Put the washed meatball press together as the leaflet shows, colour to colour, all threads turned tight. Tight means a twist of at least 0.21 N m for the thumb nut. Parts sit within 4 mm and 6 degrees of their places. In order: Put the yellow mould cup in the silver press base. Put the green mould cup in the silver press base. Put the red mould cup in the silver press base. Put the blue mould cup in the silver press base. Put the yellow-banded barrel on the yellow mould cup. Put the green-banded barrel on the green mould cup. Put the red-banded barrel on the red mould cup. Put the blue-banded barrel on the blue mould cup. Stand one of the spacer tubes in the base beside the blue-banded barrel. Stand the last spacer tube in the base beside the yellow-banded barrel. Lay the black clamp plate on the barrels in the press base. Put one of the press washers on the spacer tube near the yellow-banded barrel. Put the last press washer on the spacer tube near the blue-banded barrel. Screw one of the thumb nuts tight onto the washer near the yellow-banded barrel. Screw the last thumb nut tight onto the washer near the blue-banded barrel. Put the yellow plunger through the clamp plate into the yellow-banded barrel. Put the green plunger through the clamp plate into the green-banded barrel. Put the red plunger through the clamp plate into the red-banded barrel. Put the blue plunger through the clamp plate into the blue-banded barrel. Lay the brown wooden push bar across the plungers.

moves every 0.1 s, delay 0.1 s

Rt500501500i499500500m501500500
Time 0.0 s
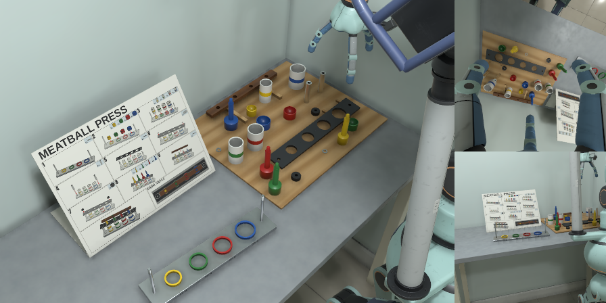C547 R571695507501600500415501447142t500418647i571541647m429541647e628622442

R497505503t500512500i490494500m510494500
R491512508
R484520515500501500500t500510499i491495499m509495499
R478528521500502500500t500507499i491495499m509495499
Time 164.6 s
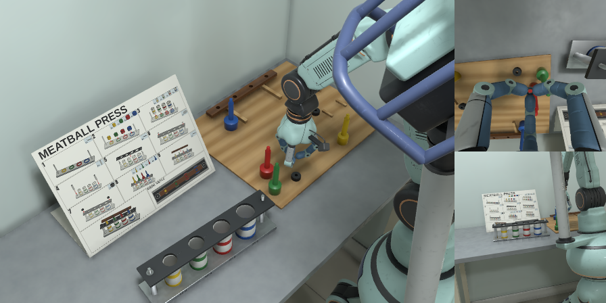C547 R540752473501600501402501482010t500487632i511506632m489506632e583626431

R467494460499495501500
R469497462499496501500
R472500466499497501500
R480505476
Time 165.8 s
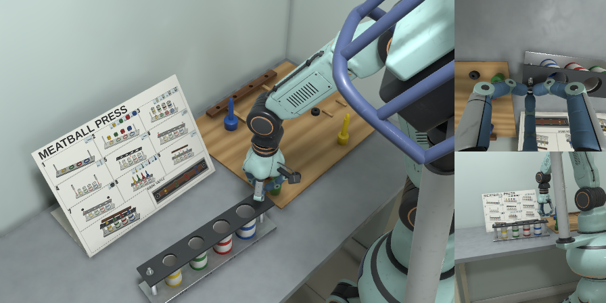C547 R522754451500600500403500474010t500487632i511506632m489506632e577627430

R501507498
R501508498
R501507499
R500506500
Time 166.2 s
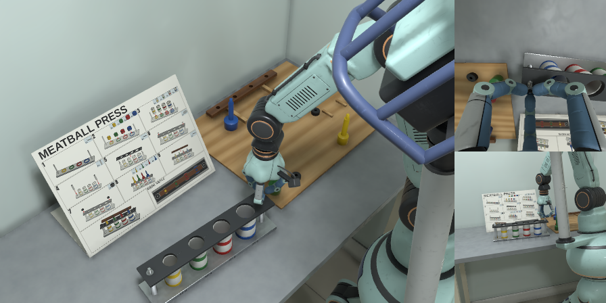C547 R523757451500600500403500474010t500487632i511506632m489506632e576628430

R499504500
R500502499
R501502499
R501502500
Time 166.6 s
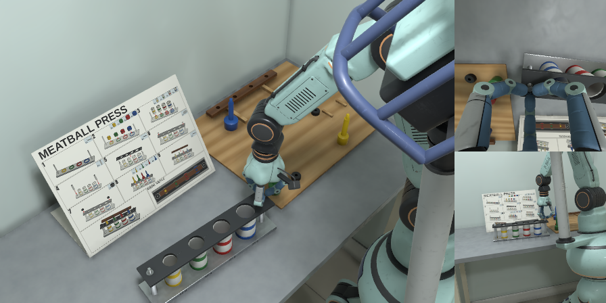C547 R523758450500600500403500474010t500486632i511506632m489506632e575628431

R500501502
R500501501
R500501499
hold
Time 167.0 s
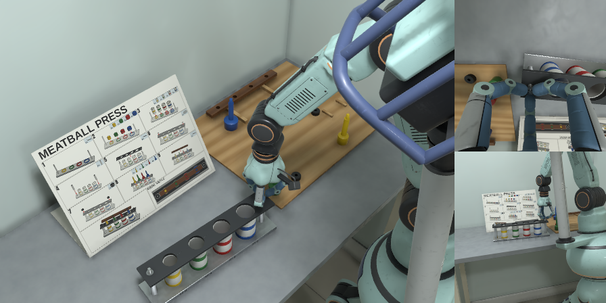C547 R523759450500600500403500474010t500486632i511506632m489506632e574629431

R500501500
hold
hold
hold
R500504500
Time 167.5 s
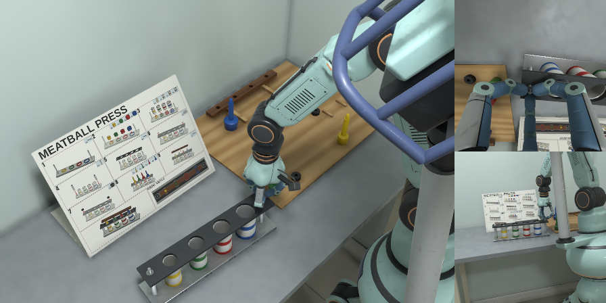C547 R523759450500600500403500474010t500486632i511506632m489506632e574629431

R500508500
R499508500
R500506500
R500503500
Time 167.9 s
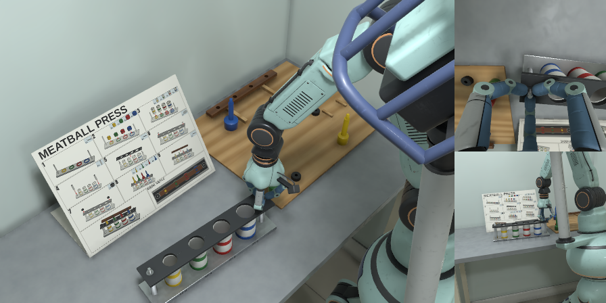C547 R523762450500600500403500474010t500486632i511506632m489506632e572630432

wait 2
Rt500503498i496498497m504498497
Rt500501500i499500500m501500500
Rt500498500i502501500m498501500
Rt500495500i504502500m496502500
Rt500492501i507504501m493504501
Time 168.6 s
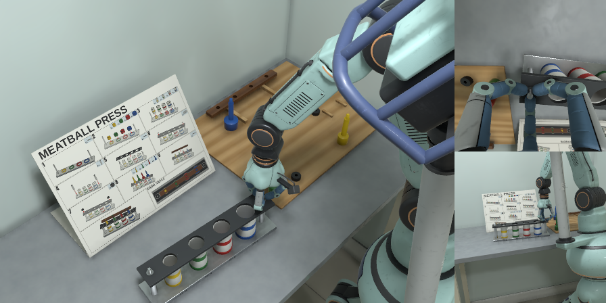C547 R523762450500600500403500474011t500486631i511506631m489506631e572630432

Rt500492501i508505501m492505501
Rt500493502i507504502m493505502
Rt500495502i506504502m494504502
Rt500496502
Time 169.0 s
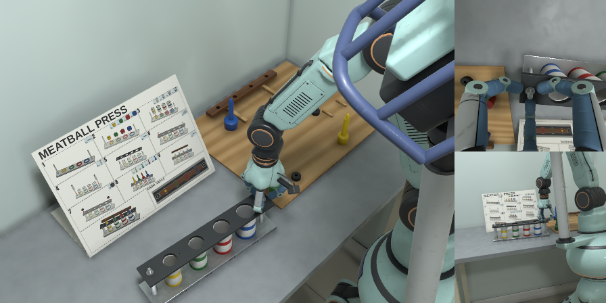C547 R523762450500600500403500474028t500478632i519511632m481511632e572630432

hold
R500496500t500501500i500499500m500500501
R500488500t500505499i496497498m504497498
R500482500t500508497i491495496m509495496
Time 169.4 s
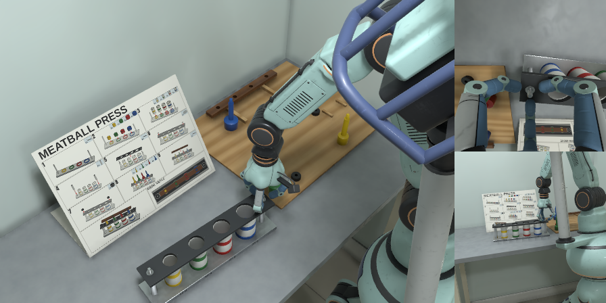C547 R523759450500600500403500474029t500478632i519511632m480511632e574629431

R500482500t500508497i491495495m509495495
R500487500t500498501i502501502m498501502
R500494500
hold
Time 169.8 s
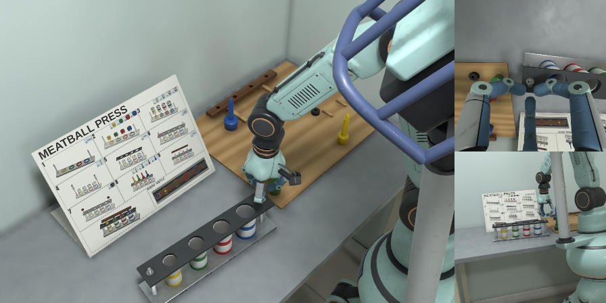C547 R523754450500600500403500474018t500482631i514508630m485508630e578627430

R500500500
hold
Rt500497503i502502503m498501503
Rt500488510i513508511m487508511
Rt500465516i532519516m468519516
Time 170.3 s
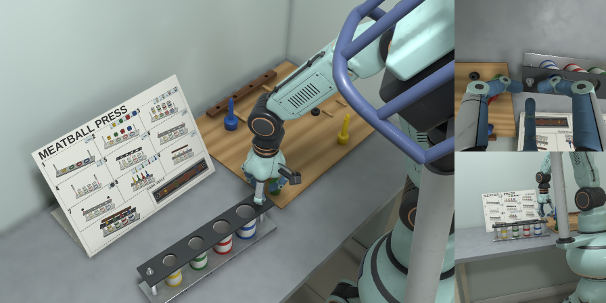C547 R523754450500600500403500474034t500475636i522512637m478512637e578627429

Rt500448512i545526511m455526511
Rt500455504i540523503m460523503
hold
Rt500489497
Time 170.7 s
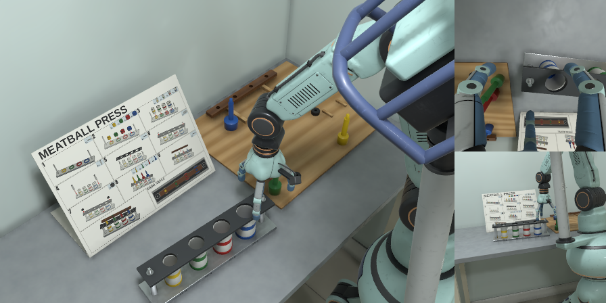C547 R523754450500600500403500474141t500422648i568539648m432540648e578627429

Rt500496499
Rt500497499
R502499505500499500500t500512500i490494499m510494499
R506498513500498500500t500513500i490494500
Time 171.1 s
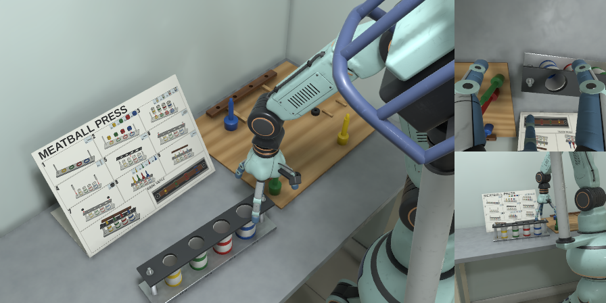C547 R523754451500600500404500474142t500418647i570541647m430541647e578627429

R511496524500495500500t500512500i491495499m509495499
R516494534500493500500t500507499i491495499m509495499
R519493541500490500500t500505500i490495500m510494500
R521493546501488500500t500505500i490494500m511494500
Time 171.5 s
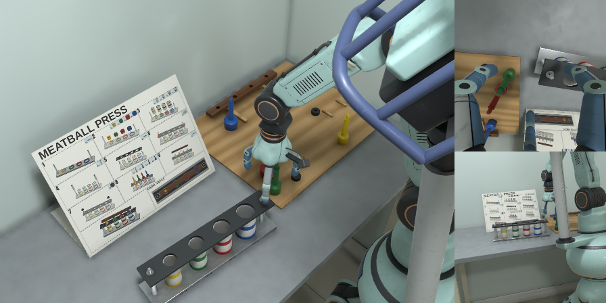C547 R529751465500600499407499463112t500435647i555532646m445532646e580627432

R522495548501486500500t500506500i489494500m511494500
R523496548501485500500t500507500i490494500m511494500
R523497549501485499500t500508500i490494500m511494500
R522498549501484499500t500508500i490494500m510494500
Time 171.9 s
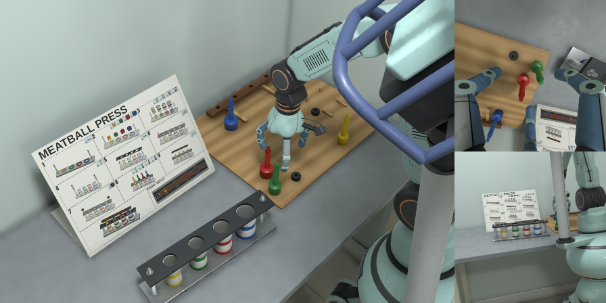C547 R538750483499600499415499447091t500441647i544526647m457525646e581627435

R522500549501483500500t500509500i490494500m510494500
R523502549501483500500t500509500i490494500m510494500
R523504548501483499500t500510500i490494500m510494500
R522506549502483499500t500512500i490494500m509495500
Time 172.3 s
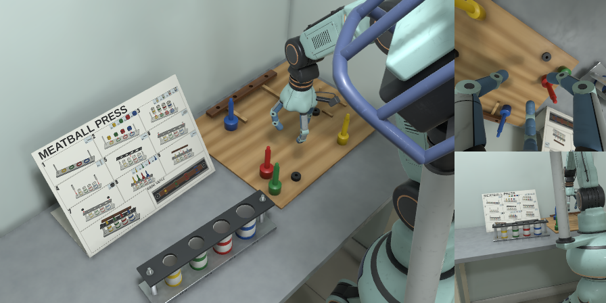C547 R548750504499600499431499427065t500452647i533519647m468519647e580630445

R522510549501483500500t500512500i496497500m504497500
R522513548501483500500t500512500i496498500m503498500
R522515547501484500500t500502499i496498499m503498499
R521517546501485500500t500509497i485492495m514492495
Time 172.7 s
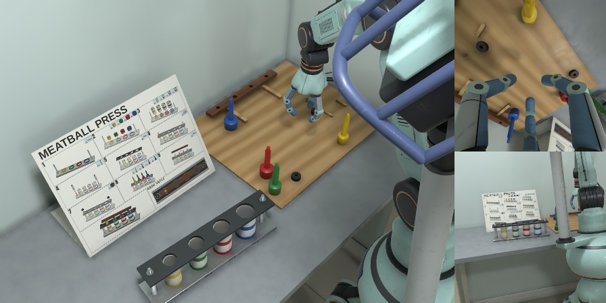C547 R558755527500600499455499411044t500467647i525514647m475514646e579639462

R520518545501486499500t500503499i497498499m503498499
R521519546502487499500t500511498i490494496m510494496
R520519543501489500500t500500502i507504503m493504503
R517520537501491500500t500501500i499500500m501500500
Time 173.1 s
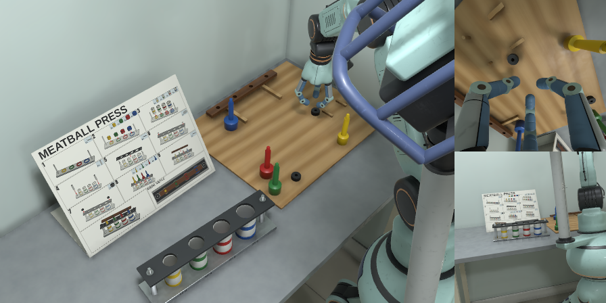C547 R567763547500600499472499404026t500474645i516509644m483509644e581650477

R511520526501493500500t500498502i508505503m492505503
R505519513t500499501
R502513505
R500506501501500500500
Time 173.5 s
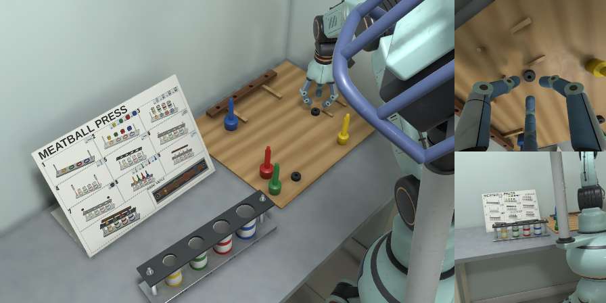C547 R571770554500600499479499402038t500472647i523513646m477514646e582657484

hold
hold
R500500500
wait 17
R500507500
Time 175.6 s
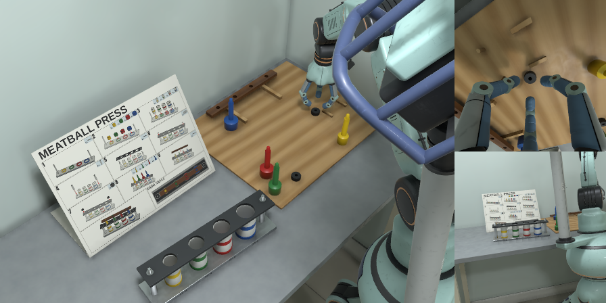C547 R571771554500600500479500402040t500472647i524514647m476514647e582657484

R500514500
R499517500
R499516500
R500513500
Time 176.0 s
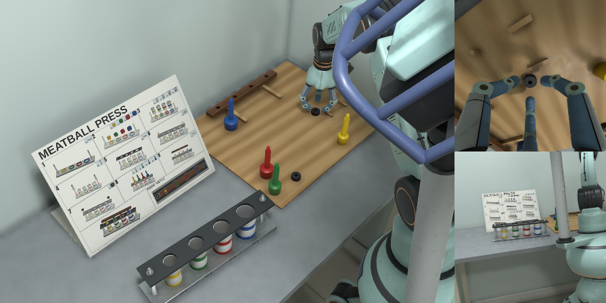C547 R570776554500600500479500402040t500472647i524514647m476514647e581660487

R500510500
R500505500
hold
hold
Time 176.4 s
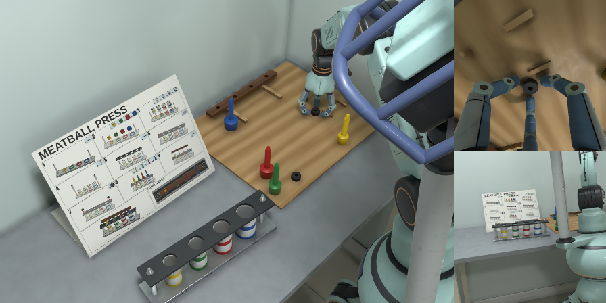C547 R570780554500600500479500402040t500472647i524514647m476514647e581662488

hold
Rt500511500i491495500m509495500
Rt500505498i494496498m505497498
Rt500504500i496498500m503498500
Rt500504500i496498500m504498500
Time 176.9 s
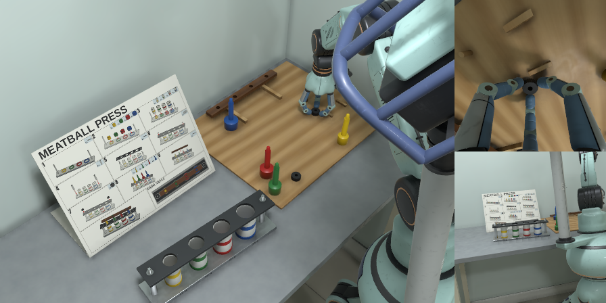C547 R570780554500600500479500402027t500478646i518511646m481511646e581662488

Rt500503501m502498501
Rt500504500i497498500m504498500
Rt500504498i494496497m506497497
Rt500510495i487492493m513493493
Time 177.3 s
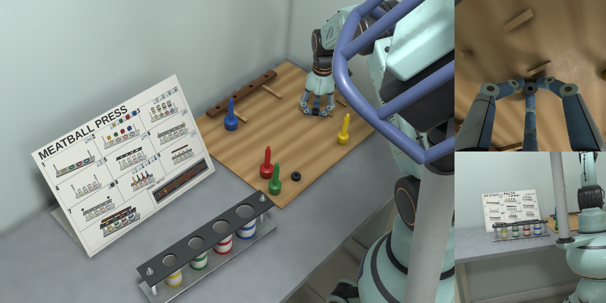C547 R570780554500600500479500402024t500480647i517510647m482511647e581662488

R500495500t500513493i483490490m516490490
R500485499t500512494i484491491m514491492
R493477494500498500500t500513494i483491490m515490491
R483474484500496500500t500514493i481490489m517489490
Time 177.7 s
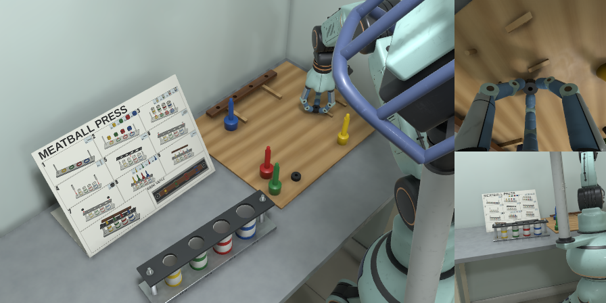C547 R570776554500600500479500402022t500481646i516509646m484510646e581660486

R473475474500493500500
R466478468500491500500t500515493m518489490
R464480466500489500500
R463481465499488500500
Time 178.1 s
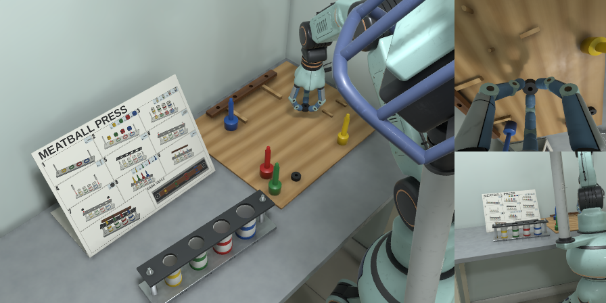C547 R556764540500600501492501400021t500482646i516509646m484510646e576649474

R463481464499488500500
R463482464499487500500
R463482463499486500500
R464484463499486500500
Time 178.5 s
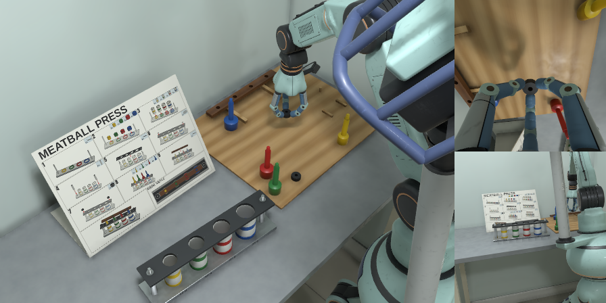C547 R542757526500600500510500400021t500482646i516509646m484510646e573643465

R465486461500486500500
R467487460500486501500
R467488459499485501500
R467490458499485500500
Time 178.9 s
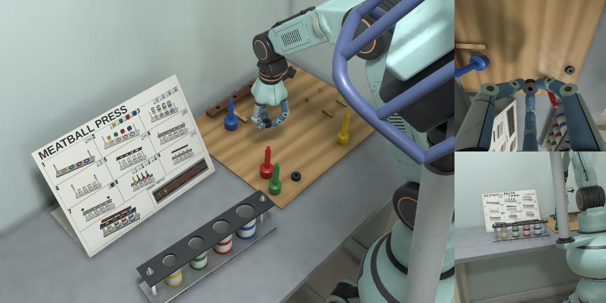C547 R525751507500600501534501406021t500482646i516509646m484510646e570637451

R467491457499484500500
R469492457499484500500
R470493456499484500500
R470494455499484501500
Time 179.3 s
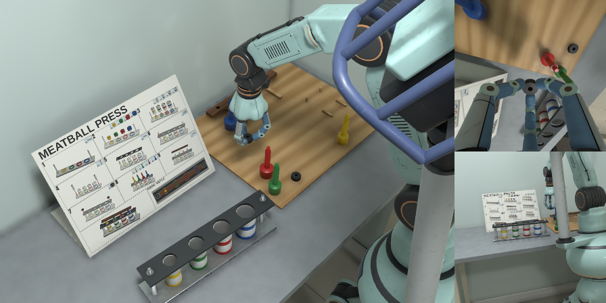C547 R511747488501600501555500417021t500482646i516509646m484510646e567635443

R471495455499484501500
R471496455499484500500
R472497454499484500500
R472497453499484501500
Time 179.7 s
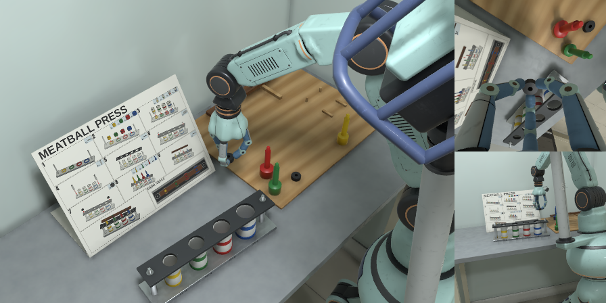C547 R499745468501600500574500433021t500482646i516509646m484510646e564634437

R473498453499485501500
R473498454500485500500
R472498453500485500500
R473498453499485500500
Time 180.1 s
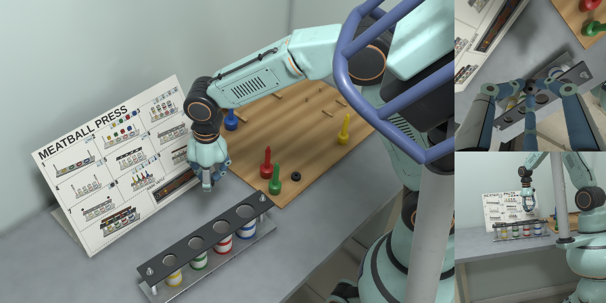C547 R487744447501600501587500451021t500482646i516509646m484510646e559636431

R473499453499485501500
R473499453499486501500
R473498453499487500500
R472498453499488500500
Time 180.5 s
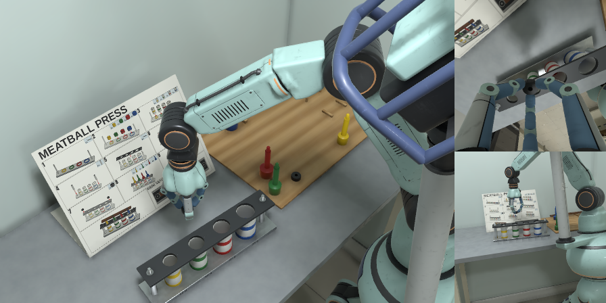C547 R475743426501600501596500471021t500482646i516509646m484510646e551640425

R473498454499489501500
R474498454499489501500
R474500455500490500500
R477502461500492500500
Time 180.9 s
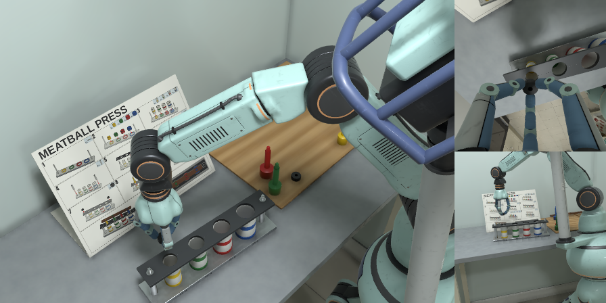C547 R465743409500600500599500486021t500482646i516509646m484510646e545644419

R483506472499494501500
R491512485
R497512495
R500506499500500500500
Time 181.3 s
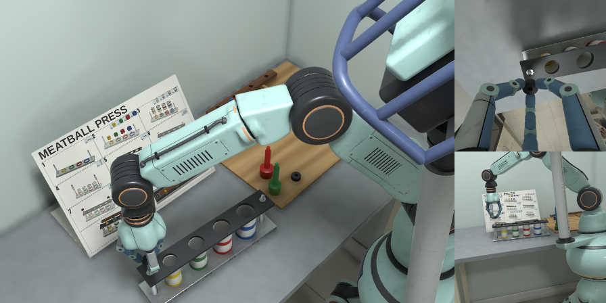C547 R459746398500600500600500493021t500482646i516509646m484510646e538650413

hold
hold
hold
hold
R499507502
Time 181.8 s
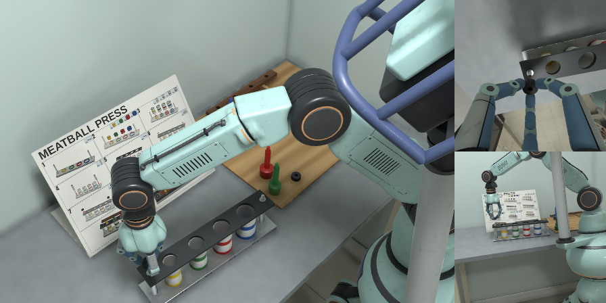C547 R459747398500600500600500493021t500482646i516509646m484510646e538651413

R498513503
R498515503
R499512502
R500508500
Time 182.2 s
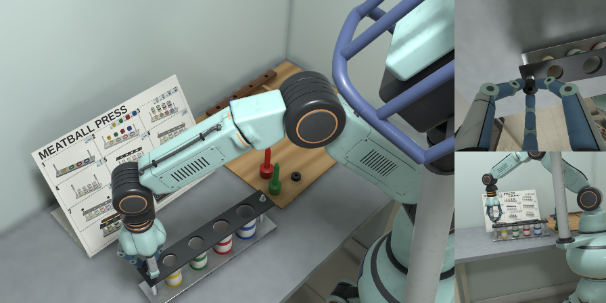C547 R458752399500600500600500493021t500482646i516509646m484510646e536653413

R501504499
R500502500
R499501501
hold
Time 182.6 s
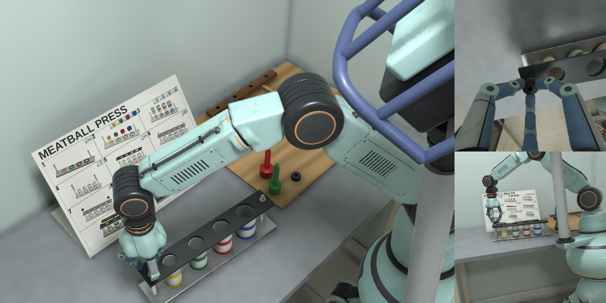C547 R458754399500600500600500493021t500482646i516509646m484510646e535653413

R500501499i480490489m517488490
R501501499
R501501500
R500501501
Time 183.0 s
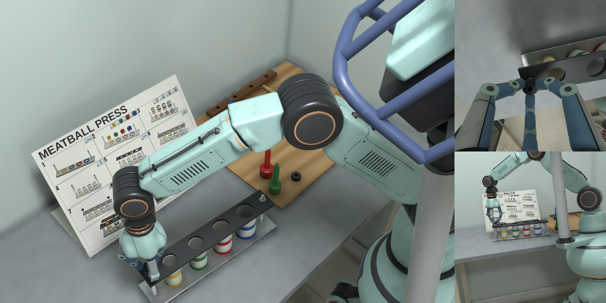C547 R458754399500600500600500493021t500481646i516510646m483509646e535654413

R500501500
hold
hold
hold
R500502500
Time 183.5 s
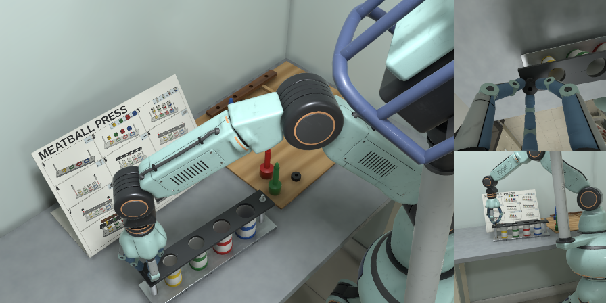C547 R458755399500600500600500493021t500482646i515510646m483509646e535654413

R500504500
R500504500
R500503500500504500500
R500502500500523500500i482489489m518490490
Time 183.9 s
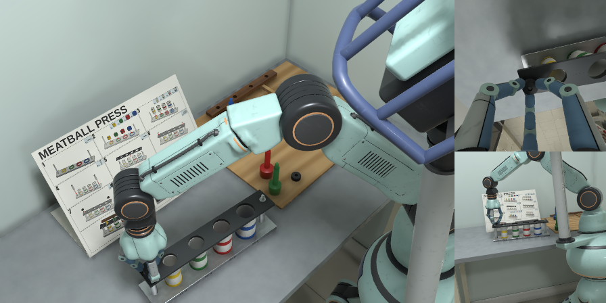C547 R458756400500600500600500492021t500482646i516510646m483509646e535654413

R500502500500544500500
R501502500500554500500
R501501500500556499500
R501501500500555499500
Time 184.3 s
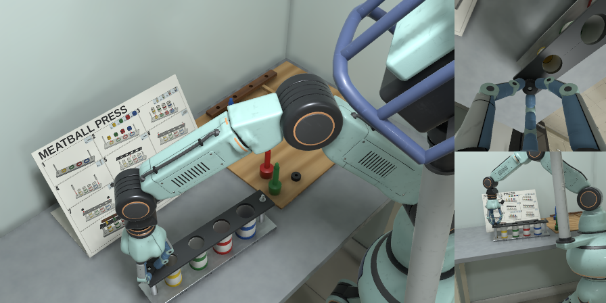C547 R458756399500600500568500427021t500481646i516509646m484510646e535654413

R501502500500556500500
R501502499500557500500
R500501499499557499500
R500501499499556499500
